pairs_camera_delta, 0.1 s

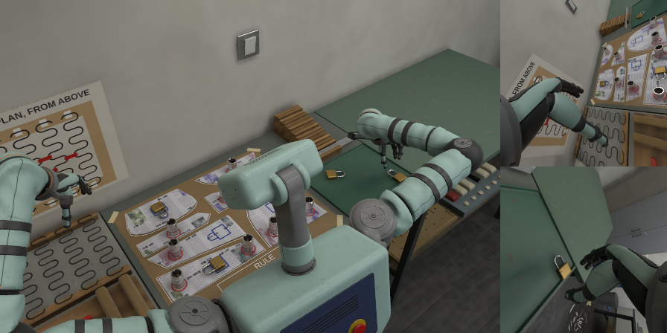R 463 -20 1384, 25 87 42, 73 -45 51, 53, tips 13 6 105, 18 72 106, 4 72 105. L -379 88 924, 3 76 65, -13 65 -75, 81, tips 13 10 103, 18 -89 104, 3 -90 105. Base. Camera 1800, -3 -76 -65

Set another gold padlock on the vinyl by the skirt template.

R: position x=+42 y=+5 z=+20 rotation rx=+0.3 ry=+4.8 rz=+3.2 grip=+1 thumb thumb_x=+0 thumb_y=+0 thumb_z=+0 index index_x=+0 index_y=+1 index_z=+0 middle middle_x=+0 middle_y=+0 middle_z=+0 | L: position x=+0 y=+0 z=+0 | base forward=+0 left=+0 turn_left=+0.0
